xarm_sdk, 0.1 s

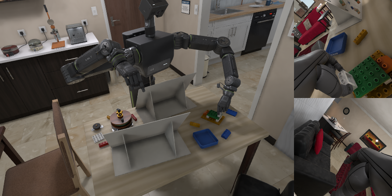R 432 -369 451, 34 0 -94, 94 0 34, 55, tips 12 -7 104, 12 85 105, 5 36 62, -9 34 55, -18 33 50. L 506 170 68, -1 1 -100, -24 97 1, 16, tips 11 -20 105, 12 -58 105, 5 -38 52, -9 -36 47, -18 -35 43. Base. Camera 948 -674 817, -68 46 -57, 60 79 -8
right.set_servo_cartesian([431.8, -369.4, 451.1, 160.3, -0.2, 89.8])
right.set_gripper_position(583)
right.move_thumb(12.2, -7.0, 104.3)
right.move_index(12.4, 85.4, 105.0)
right.move_middle(5.2, 36.4, 62.1)
right.move_ring(-8.6, 34.0, 55.2)
right.move_little(-18.3, 32.8, 49.9)
left.set_servo_cartesian([506.2, 170.3, 68.5, 179.6, -0.5, -166.2])
left.set_gripper_position(167)
left.move_thumb(11.4, -19.5, 104.5)
left.move_index(12.2, -57.9, 105.1)
left.move_middle(5.1, -38.0, 52.5)
left.move_ring(-8.8, -35.9, 46.8)
left.move_little(-18.2, -34.9, 43.0)
base.move(0.0, 0.0, 0.0)

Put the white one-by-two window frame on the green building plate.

right.set_servo_cartesian([431.8, -369.3, 451.2, 160.3, -0.2, 89.8])
right.set_gripper_position(581)
right.move_thumb(12.3, -7.1, 104.4)
right.move_index(12.4, 85.5, 105.2)
right.move_middle(5.2, 36.4, 62.2)
right.move_ring(-8.6, 34.1, 55.2)
right.move_little(-18.2, 32.8, 49.1)
left.set_servo_cartesian([506.0, 170.0, 64.0, 179.6, -0.4, -166.2])
left.set_gripper_position(7)
left.move_thumb(13.3, -39.5, 99.0)
left.move_index(16.0, -38.2, 98.4)
left.move_middle(5.1, -38.1, 52.4)
left.move_ring(-9.0, -36.1, 46.4)
left.move_little(-17.9, -34.9, 43.0)
base.move(0.1, -0.1, 0.0)
